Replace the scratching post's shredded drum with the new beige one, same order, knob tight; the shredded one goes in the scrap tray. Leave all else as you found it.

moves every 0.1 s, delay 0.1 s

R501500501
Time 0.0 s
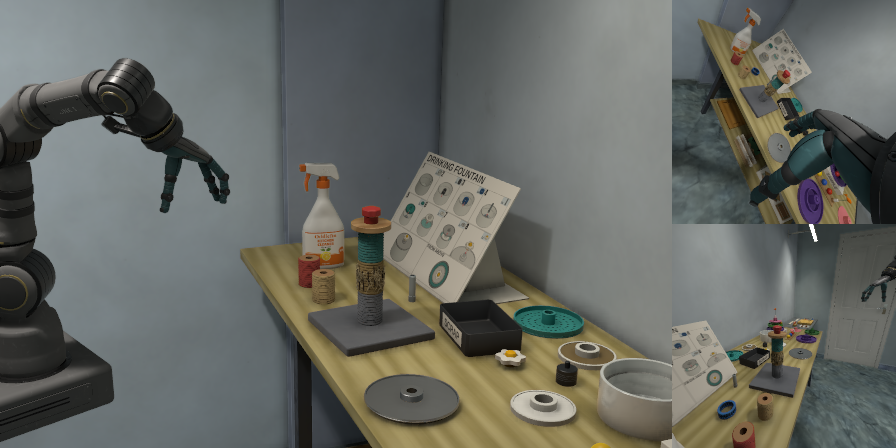C517 R444581557500600500574500567081t513490603i518589604m503590605e365559578

Rt500499500i500502500
Rt500493497i500508496m500505498
Rt499487493i500515491m500512493
Rt500483489i500517489m500517489
Rt499486489i500516488m500516488
Rt499491492
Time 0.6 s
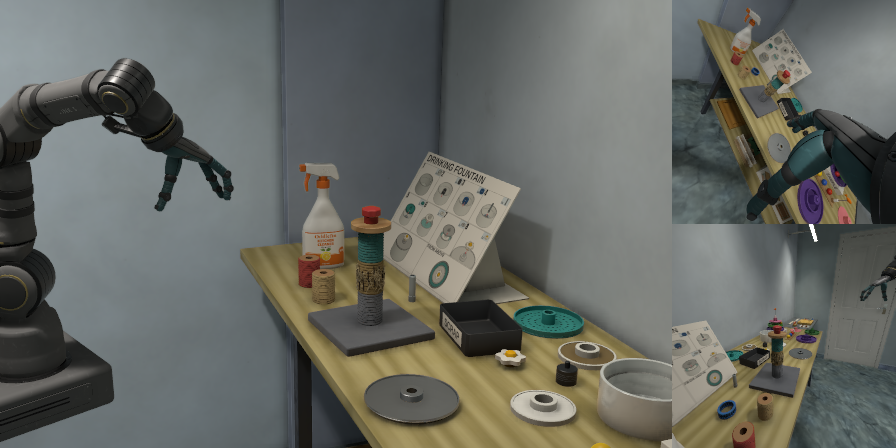C517 R444581557500600500574500567081t512478597i518600599m503600599e365559578

hold
Rt500498498i500502497
Rt502499499
B504501496
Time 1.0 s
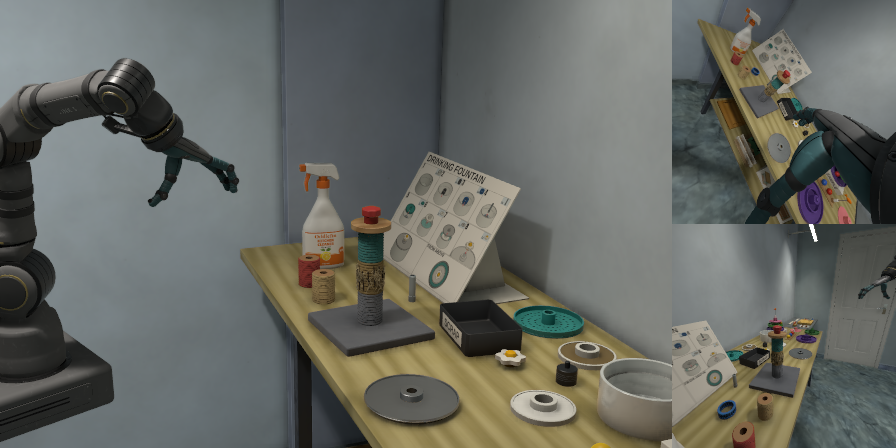C517 R444581557500600500574500567081t511469590i518610590m503610591e365559578

B514504485
B528507470
B542510455
B553512443
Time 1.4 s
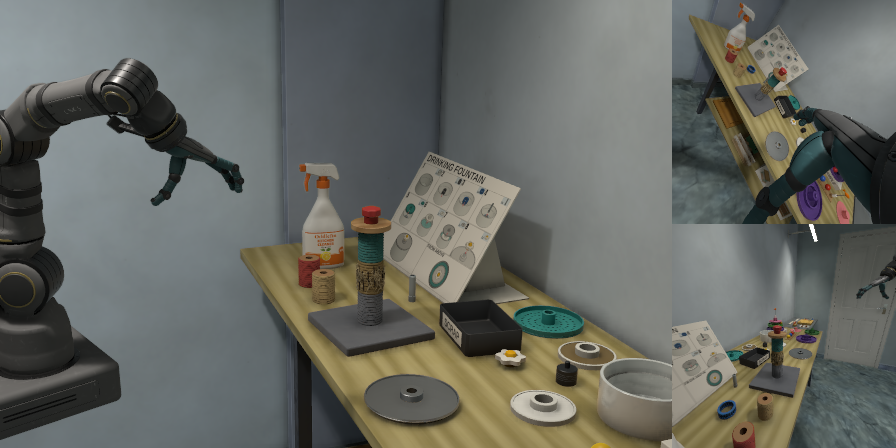C517 R447581558500600500578500563081t513469589i518610590m503611591e368559582

B561513435
B565513431
B565513431
B561513435
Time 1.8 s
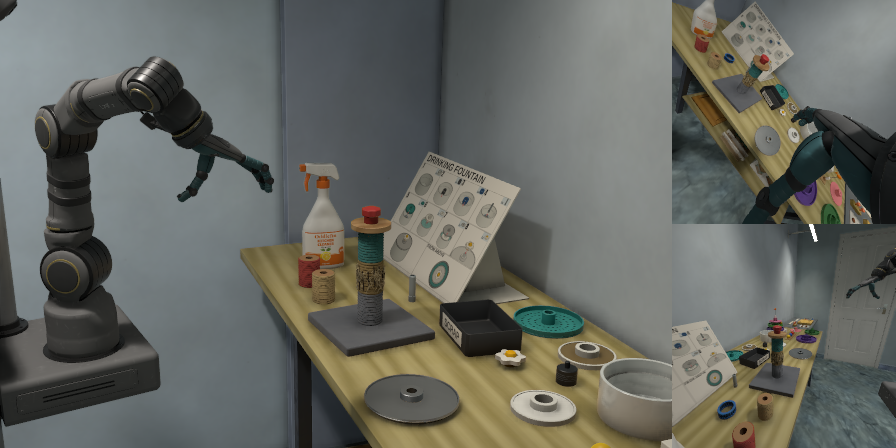C517 R456581561500600500586500550081t513469589i518610590m503611591e384559597

B553512444
B541509455
B528506469
hold
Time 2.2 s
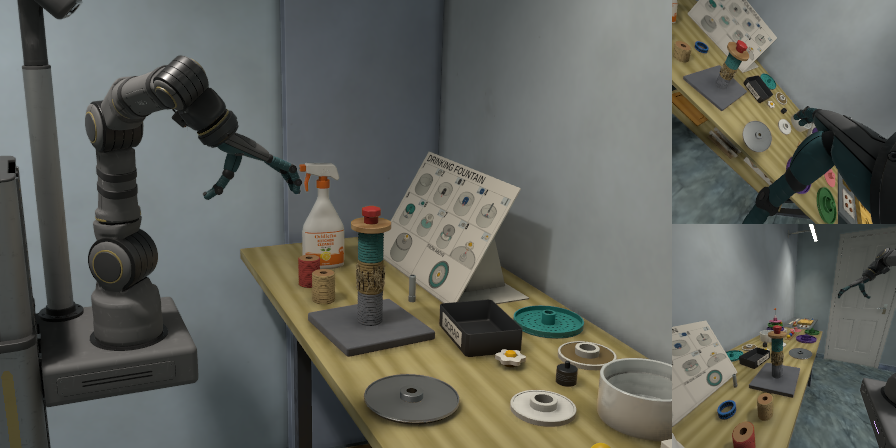C517 R467581562500600500593500536081t513469589i518610590m503611591e400559609

hold
hold
hold
hold
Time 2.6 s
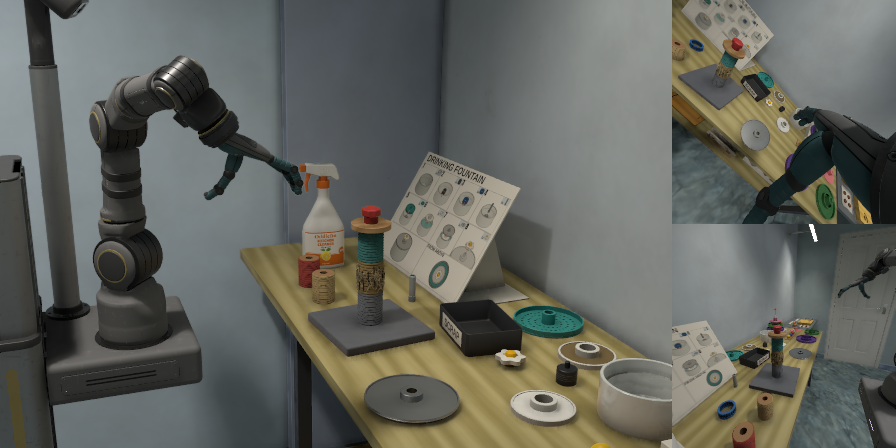C517 R468581561500600500594500534081t513469589i518610590m503611591e403559610

hold
hold
R505501508500501500500t499502502i500498502m500498502
R511503518500502500500t499507506i500492506m500492506
R519505533500504500500t500511509i500488509m500488509
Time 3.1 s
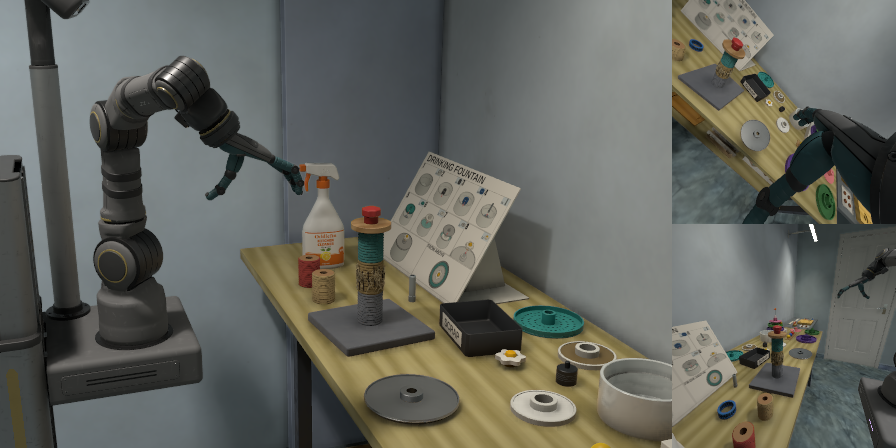C517 R468581562500600500594500533081t513470590i518609591m503609592e403559611

R525507545500506500500t500510508i500488509m500488509
R530509555500507500500t500507505i500488508m500488508
R533510561500508500500t500504502i500488507m500487506
R535511564500508500500t500505502i500492504m500494503
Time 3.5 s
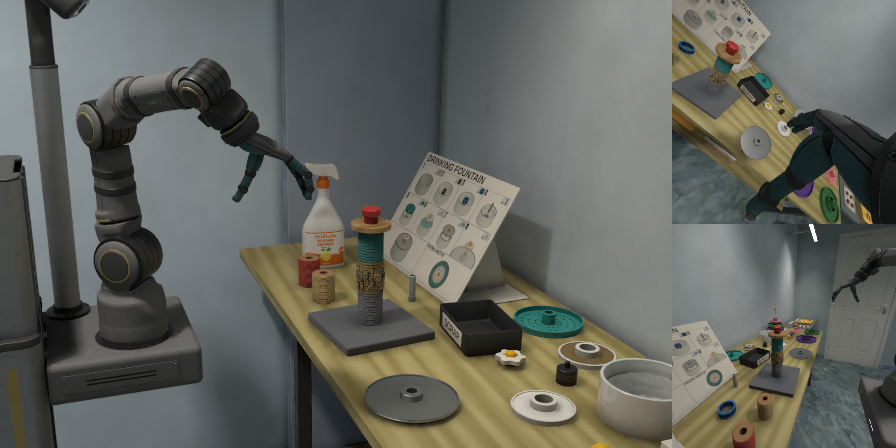C517 R476584575500600500596500528081t513481599i518594602m503595603e396559614

R536511565500508499500t500506503i500494502m500495501
R536512566500508499500t500508504
R535512566500509499500
R535512566501509500500t500508502i500496501m500496500
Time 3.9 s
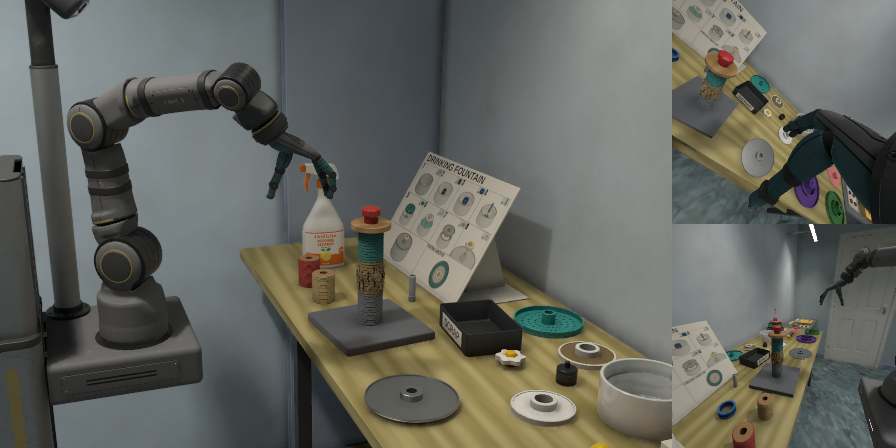C517 R486587595500600500598500519081t513488603i518586605m503588605e392560616

R535512566501509500500t500502501i500501500m500499500
R535513565501508500500t500501500i500501500
R535513566500508499500
R535513566500508499500
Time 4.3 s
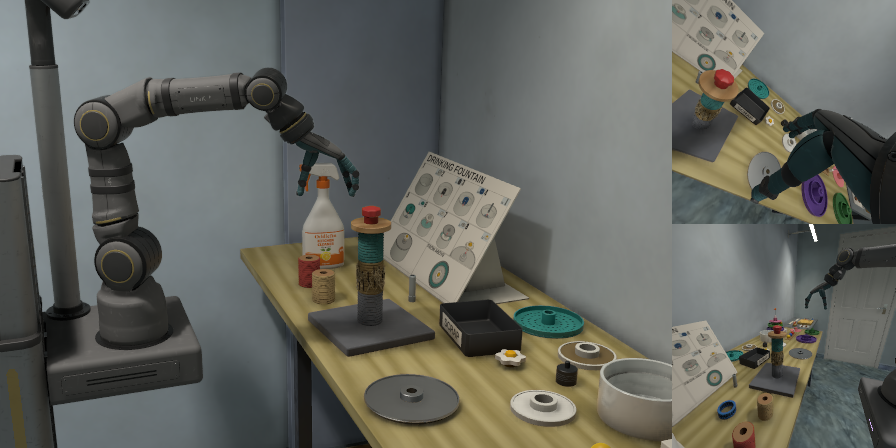C517 R497591615499600500600501510081t513492604i518587605m503586605e394559618

R535513566500508499500
R534513566501508499500
R534513565501509499500
R532513563501508500500
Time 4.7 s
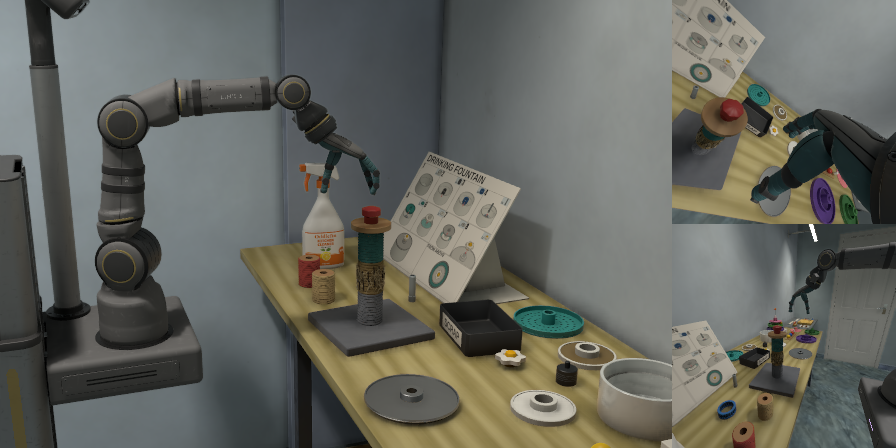C517 R507595635500600499600500501081t513492604i518587605m503587605e403559618

R530512558501508500500
R525510547501506500500
R518508535500505499500
R511505521500503499500
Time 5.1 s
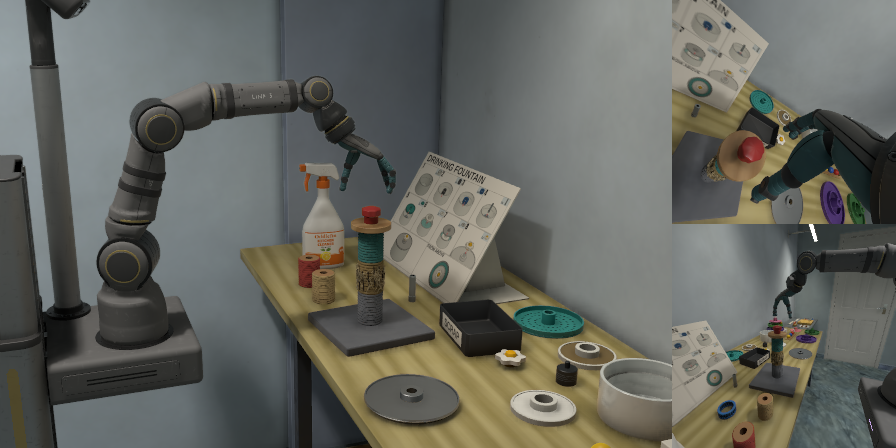C517 R516599653499600500600501493081t513492604i518587605m503587605e417561620

hold
hold
hold
hold
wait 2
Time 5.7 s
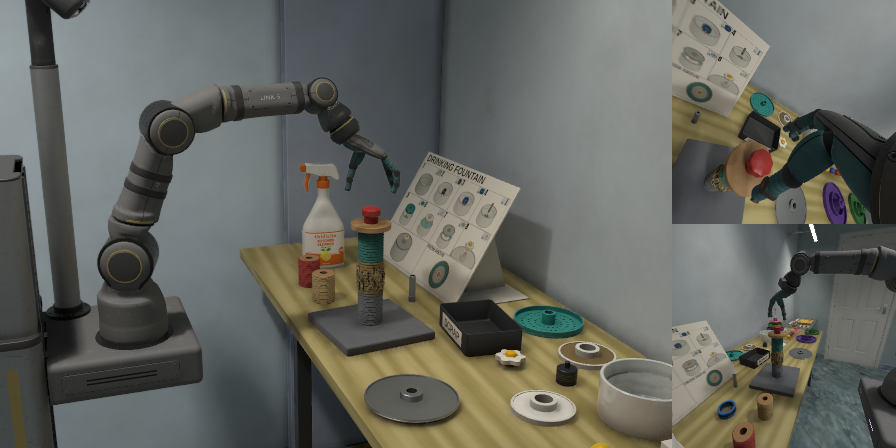C517 R518600657500600500600500491081t513492604i518587605m503587605e422563622

R501499499
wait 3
R501506498t500506501i500498500m500496500
R501513496t500512501i500492500m500491500
R501523496t500514500i500488500m500487500
R501529496t500512500i500489500m500487500
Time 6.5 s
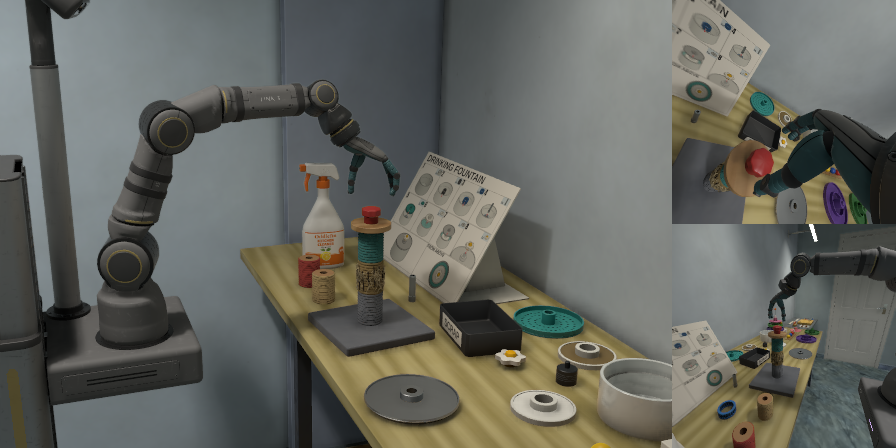C517 R518602656500600500600500491069t513500605i518581605m503580605e422563621

R501529498t500511500i500488500m500488500
R501524498t500513500i500488500m500488500
R501515499t500514500i500488500m500488500
Rt500511500i500488500m500489500
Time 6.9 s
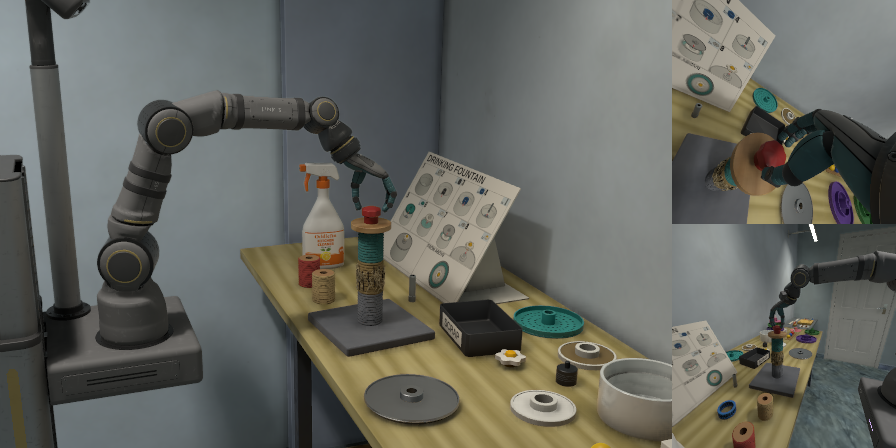C517 R518609656500600500600500491043t513512605i518568605m503567605e421562621

Rt500502500i500499500m500501500
Rt501512497i500494498m500500499
Rt502524493i500487496m500497498
Rt503528491i499484496m500493498
